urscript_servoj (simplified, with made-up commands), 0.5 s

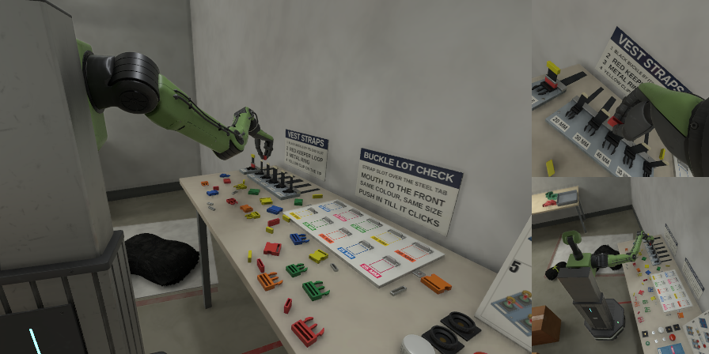R joints 40 40 62 -81 48, 574 -597 140, 1 -6 -100, 36 -93 6, 5, tips 15 37 124, 24 57 125, 7 56 126, -11 43 55. Torso joints 705. Base. Camera -590 -288 439, 91 -25 -32, -26 -97 1
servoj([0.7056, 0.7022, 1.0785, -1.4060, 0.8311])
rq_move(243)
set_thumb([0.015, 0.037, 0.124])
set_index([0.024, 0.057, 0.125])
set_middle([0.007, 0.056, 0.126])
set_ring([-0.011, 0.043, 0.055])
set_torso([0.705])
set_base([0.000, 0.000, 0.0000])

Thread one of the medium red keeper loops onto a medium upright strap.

servoj([0.7011, 0.7035, 1.0902, -1.4124, 0.8344])
rq_move(255)
set_thumb([0.017, 0.051, 0.119])
set_index([0.023, 0.051, 0.123])
set_middle([0.006, 0.048, 0.122])
set_base([0.068, -0.002, -0.0597])
